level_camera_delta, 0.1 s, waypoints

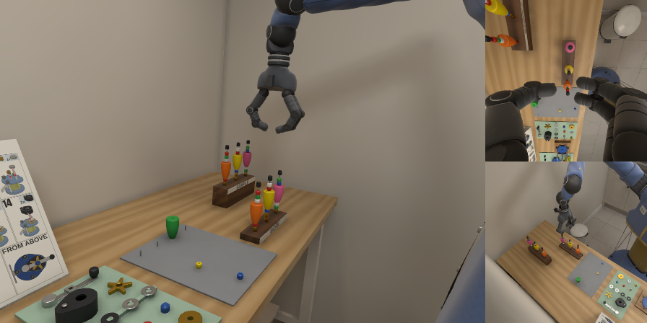R 93 107 888, 1 100 0, 88 -1 -48, 30, tips 0 -27 159, 15 25 160, -15 25 160. Base. Camera 393, 2 22 97, 100 -7 0

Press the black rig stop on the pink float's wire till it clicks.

done
